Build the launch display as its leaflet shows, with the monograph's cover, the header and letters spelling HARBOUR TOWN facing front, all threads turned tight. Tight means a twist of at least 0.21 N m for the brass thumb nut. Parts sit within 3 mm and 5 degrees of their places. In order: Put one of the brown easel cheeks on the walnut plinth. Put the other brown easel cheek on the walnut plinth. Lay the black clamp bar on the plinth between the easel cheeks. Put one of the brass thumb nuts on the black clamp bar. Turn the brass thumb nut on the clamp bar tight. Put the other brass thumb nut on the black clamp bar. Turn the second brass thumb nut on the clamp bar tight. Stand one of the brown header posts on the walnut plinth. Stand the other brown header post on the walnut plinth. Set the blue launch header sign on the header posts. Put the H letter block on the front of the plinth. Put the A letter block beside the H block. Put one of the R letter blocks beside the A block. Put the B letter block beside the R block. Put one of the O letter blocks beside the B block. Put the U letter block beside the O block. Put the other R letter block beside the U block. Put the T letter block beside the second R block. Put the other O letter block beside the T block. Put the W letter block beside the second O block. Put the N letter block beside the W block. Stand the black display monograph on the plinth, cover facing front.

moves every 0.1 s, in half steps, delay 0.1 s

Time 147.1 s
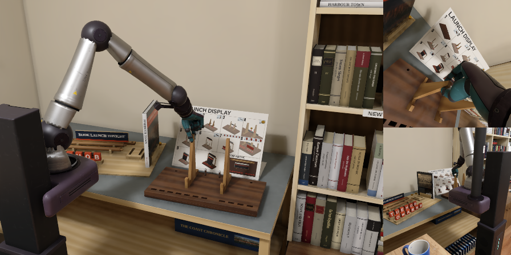C521 R504648606516598493532501595007t515531624i516560625m507545562r490543556l479539553e427539559

R499500497t500501500i500500501l500500501
Rt500498500i500502500l500501500
R499496497t500496500i500504500l500501500
R499478497t500491500i500510500m500500502r500499502l501500501
R496454498t500491500i499511500m500497504r500498505l501499503
R488438501t500495500i499508500m499498507r500499504l501498503
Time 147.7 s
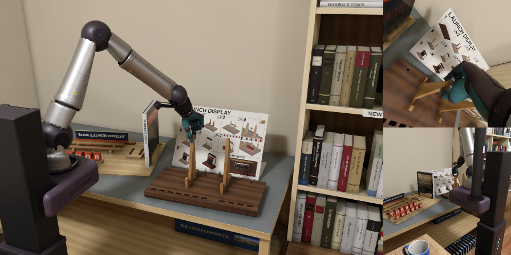C521 R504647606516598493532501595017t515524624i516568625m507545563r490543557l479539554e427539559

R476436504m499498508r500498506
R447448512501498503500r500500504l500500502
R417462520501496503500m500501505
R391480528501494503500m500500502r500500502
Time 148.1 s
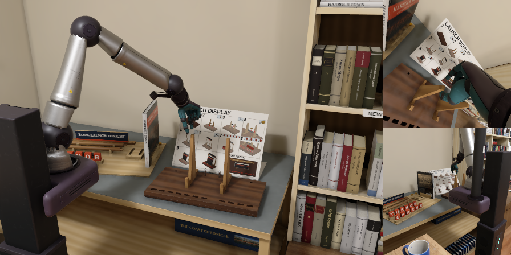C521 R499637607516599494532501595022t515521624i515573625m506542572r490541563l479538557e419535557

R376494532501494503500m500501502l500500501
R370508535503494504500i500499500l500500501
R369518537503494504500r500499501
R373526539501494503500l501501501e458490486
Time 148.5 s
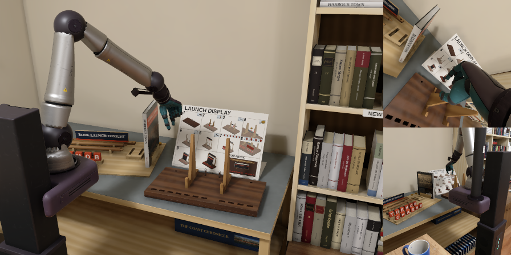C521 R478636613515599495529501596022t515521624i515573625m506543574r490541565l478538559e409531551

R374532541500494504500r500499501e464494496
R376538545500494504500r500500501
R378540546502494505500
R382544548
